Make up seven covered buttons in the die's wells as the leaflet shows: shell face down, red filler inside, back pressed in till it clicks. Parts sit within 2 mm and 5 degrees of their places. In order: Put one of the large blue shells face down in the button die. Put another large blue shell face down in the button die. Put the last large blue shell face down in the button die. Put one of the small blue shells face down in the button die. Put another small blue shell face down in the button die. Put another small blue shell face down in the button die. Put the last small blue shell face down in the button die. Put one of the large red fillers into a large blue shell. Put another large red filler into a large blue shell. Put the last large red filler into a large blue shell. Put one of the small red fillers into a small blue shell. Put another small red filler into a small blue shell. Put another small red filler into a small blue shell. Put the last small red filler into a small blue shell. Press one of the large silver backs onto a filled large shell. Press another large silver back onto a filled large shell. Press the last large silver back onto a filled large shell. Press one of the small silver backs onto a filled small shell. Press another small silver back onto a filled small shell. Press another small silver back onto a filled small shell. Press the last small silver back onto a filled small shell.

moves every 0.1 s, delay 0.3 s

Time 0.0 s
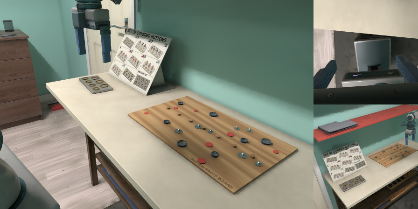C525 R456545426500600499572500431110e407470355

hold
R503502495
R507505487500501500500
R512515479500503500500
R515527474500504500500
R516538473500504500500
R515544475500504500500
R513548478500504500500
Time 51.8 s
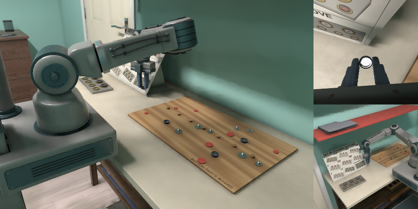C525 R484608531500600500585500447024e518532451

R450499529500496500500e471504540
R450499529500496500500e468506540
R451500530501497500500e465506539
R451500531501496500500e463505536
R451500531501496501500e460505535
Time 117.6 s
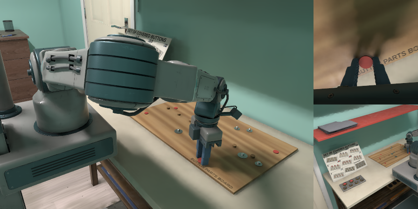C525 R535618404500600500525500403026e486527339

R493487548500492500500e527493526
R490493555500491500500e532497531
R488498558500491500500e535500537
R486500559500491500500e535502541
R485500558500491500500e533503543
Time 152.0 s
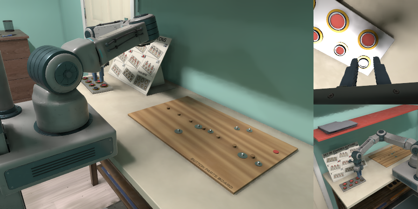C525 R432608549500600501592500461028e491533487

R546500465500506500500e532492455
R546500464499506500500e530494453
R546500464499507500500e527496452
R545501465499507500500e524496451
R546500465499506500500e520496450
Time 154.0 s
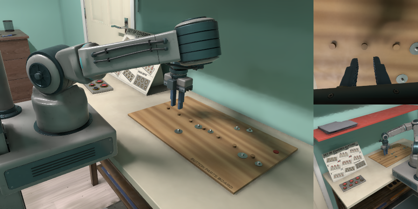C525 R522608476500600500566500425028e521526390

R546500465500507500500e493503480
R546499465500507500500e494503484
R545499465500506500500e496506487
R546500465499506499500e497507490
R546500466499506499500e499508494
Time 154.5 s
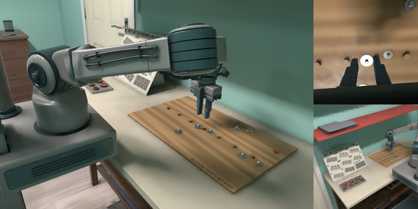C525 R548608456500600500556501417028e517528377

R546500466500507499500e500508496
R546499465500507499500e501509498
R546502465500507499500
R545505467500506500500
R542508469500506500500e507514510
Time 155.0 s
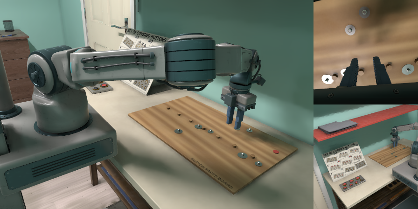C525 R571608437500600500546500411028e516532372

R537510472500506499500e507516510
R529510479500506499500e506514510
R520507486499504499500
R511504493499502499500
R505502497
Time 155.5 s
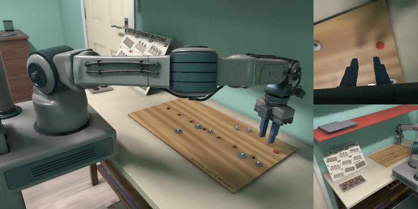C525 R592611420499600501536501407028e518538375

hold
R500500501500500500500
hold
R500503500
R500510500
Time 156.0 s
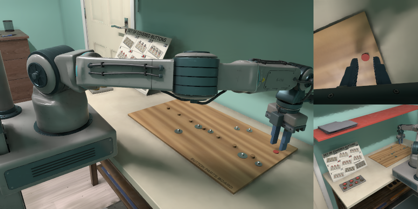C525 R598613415500600500532500405028e520541378

R500514500
R500513500
R500508500
hold
hold
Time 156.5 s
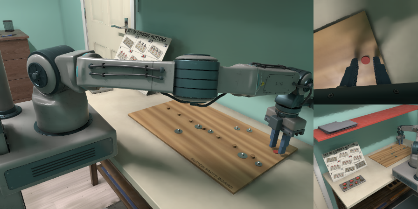C525 R598617415500600500532500405028e520542378

hold
R500500500500500500487
hold
hold
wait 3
R499496500
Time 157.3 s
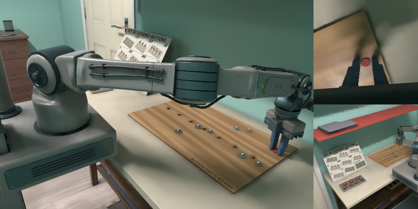C525 R598619415500600500532500405017e520543378

R499491500500500500497
R495484503500499500500
R488480509500498500500e495488492
R477479517500496500500e493485488
R466483524500494500500e492484486
R457490531500493500500e492484487
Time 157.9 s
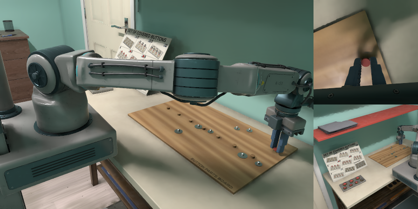C525 R598616415500600500532500405017e520541378

R453496534500493501500e493488490
R451499535500493501500e495490494
R451500535500493501500e497491498
R451500535500492501500e499491502
R451501536500492501500e501493505
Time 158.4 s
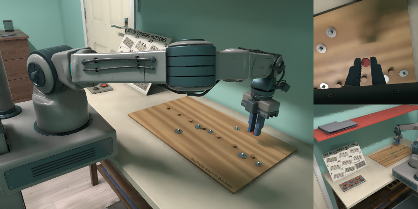C525 R580608429501600500542499409017e516533372

R451501536501493500500e502493508
R451501536501493500500e504494512
R451500535500493501500e505494514
R452500535500493501500e507495520
R452500535500493501500e508496523
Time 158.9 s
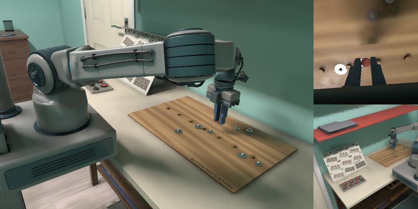C525 R555608448501600500553499415017e515529373

R451500535500493501500e509498527
R451500535500493500500e509498530
R452501535500492500500e509498534
R452500536501492501500e508498537
R452500536500493501500e508499541
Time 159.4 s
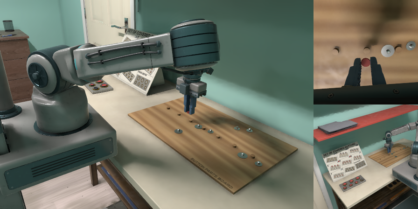C525 R531608467500600500563500423017e519526383

R452500535500493500500e506500545
R451500535500493500500e504500548
R451500535501493500500e502502549
R452499535500493500500e499502552
R452500535500493501500e496503554
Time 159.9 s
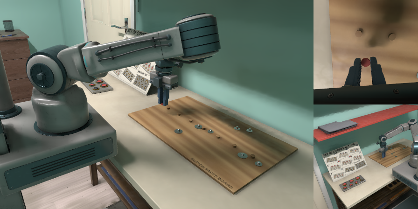C525 R506608485500600500573500432017e524525404

R452500535500493501500e492503555
R451500535501493500500e489504555
R451500535501493500500e485505555
R452500536500492501500e481504555
R452500536500492501500e478505554
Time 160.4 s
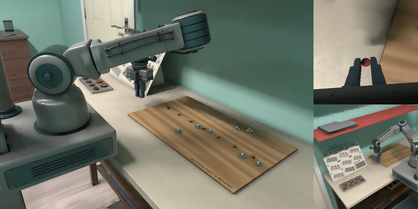C525 R482608504500600499581500442017e523526431

R452500535501493500500e475504551
R451499535501493500500e471505550
R452499535500493500500e468506548
R451500535500493500500e466509546
R453501533501493500500e465510542
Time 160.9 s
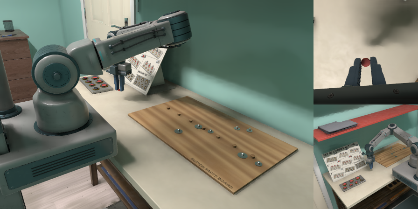C525 R457608523500600500588500453017e513528460

R457502531501493500500
R465503526501494501500
R474505519500495501500
R485506511
R494507505501499500500
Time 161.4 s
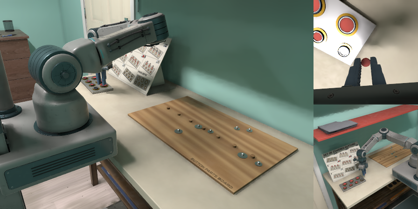C525 R433609541500600500593499464017e495532483

R499506501
R501504500e501505500
R500502500e501505500
hold
hold
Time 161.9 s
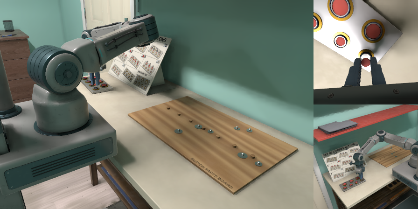C525 R426612547500600500595500468017e489534489

R500504499
R500508500
R500508500
R500505500
hold
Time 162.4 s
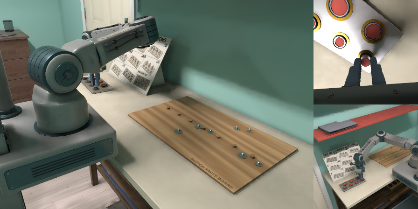C525 R426614547500600500595500468017e489535489

hold
hold
R500500500500500500509
hold
hold
hold
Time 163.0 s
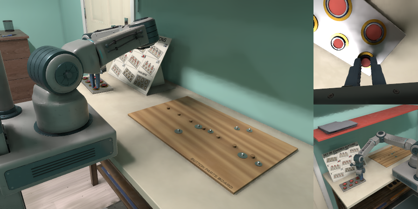C525 R426615547500600500595500468017e489537489

R500496500
R500491500
R504486495500501500500
R513485487500503500500e513490488
R524487477500505500500e525491478
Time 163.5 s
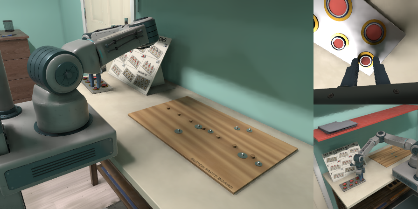C525 R426615547500600500595500468026e489536489

R533491468500506500500e531489470
R538495462499507500500e535490463
R541498459499508500500e536492458
R542500458500508500500e535493454
R542501457500508500500e532492451
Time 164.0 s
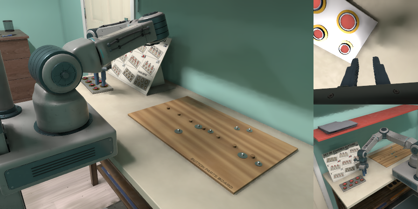C525 R436608536500600501592500462026e497531481

R542501457499508500500e529494449
R542500458499508500500e526493446
R542500458499508500500e522493444
R542500458499507500500e519493441
R542500458499507500500e515495440
